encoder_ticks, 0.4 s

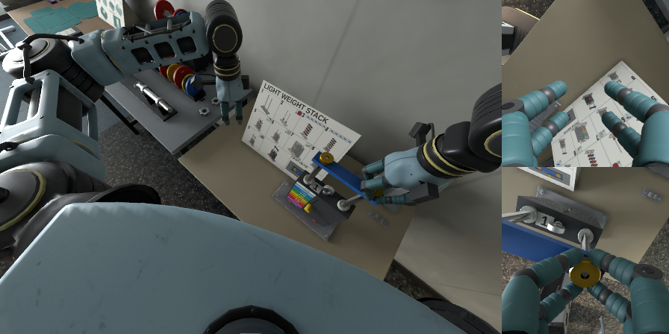R joints 91 66 -76 140 102 -99 165, 316 -193 367, 0 0 -100, 1 -100 0, 4, tips 20 -9 129, 19 11 130, -19 9 129, -19 -10 129. L joints 87 54 -82 112 90 -96 -98, 443 200 328, 0 1 -100, 91 41 0, 37, tips 19 27 131, 19 -26 131, -19 -27 131, -19 26 131. Torso joints 776. Base. Camera 114 21 715, 42 15 -90, 34 -94 0
3082,2799,1185,3641,3204,922,3921,4,20,-9,129,19,11,130,-19,9,129,-19,-10,129,3039,2660,1114,3320,3074,955,933,37,19,27,131,19,-26,131,-19,-27,131,-19,26,131,776,0,0,2048

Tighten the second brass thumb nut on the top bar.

3053,2796,1218,3640,3202,911,3424,30,18,-23,132,19,24,132,-19,22,132,-19,-22,131,3039,2659,1113,3318,3074,956,932,37,19,26,131,19,-26,131,-19,-26,131,-19,26,131,776,0,0,2048
